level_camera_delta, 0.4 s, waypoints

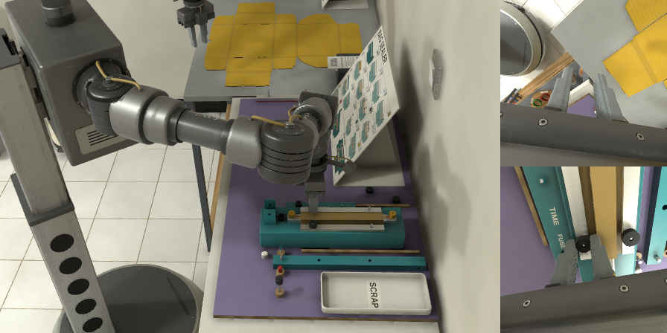R 96 1076 1099, 0 100 0, 1 0 -100, 19. L -220 988 1785, 0 100 0, 82 0 58, 28. Base. Camera 1973, -4 65 76, 100 6 0

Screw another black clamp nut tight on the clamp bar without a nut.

R500499500500501500515 L500500500 B500500500
